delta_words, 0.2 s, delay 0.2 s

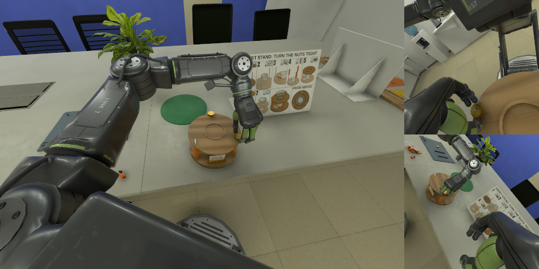R 436 163 191, 1 100 -3, -63 2 77, 36, tips 15 21 125, 23 72 125, 6 73 125, -10 40 66, -22 39 60. L 134 377 309, 1 100 -1, -36 1 93, 30, tips 15 -24 125, 24 -69 126, 6 -70 125, -10 -40 66, -22 -39 59. Base. Head 20 50. Camera 507, 0 77 64, 100 0 0

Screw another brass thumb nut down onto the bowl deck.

R right 0 tipaway 0 open 1t500500500i500500500m500500500r500500499l500500500 L left 2 near 1 cw 4 close 14t500495500i500507500m500506500r500500500l500500500 B500500500
